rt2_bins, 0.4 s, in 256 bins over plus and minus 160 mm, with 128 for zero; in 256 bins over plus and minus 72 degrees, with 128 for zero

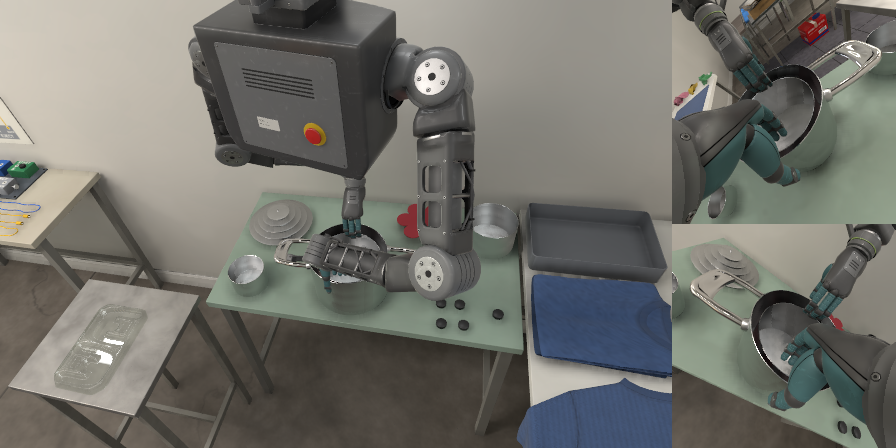R -29 7 167, -15 -3 -99, 96 21 -15, 57, tips 15 11 124, 21 83 126, 4 83 125, -12 83 121. L 189 55 164, 11 2 -99, 95 31 11, 57, tips 15 -11 125, 21 -83 125, 4 -83 125, -13 -83 122. Base. Camera -645 -467 1171, 58 40 -71, 48 -87 -11

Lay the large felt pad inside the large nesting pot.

0 128 127 161 128 128 128 103 128 128 128 128 128 128 128 128 128 128 128 128 128 128 164 128 128 128 105 128 128 128 128 128 128 128 128 128 128 128 128 128 128 128
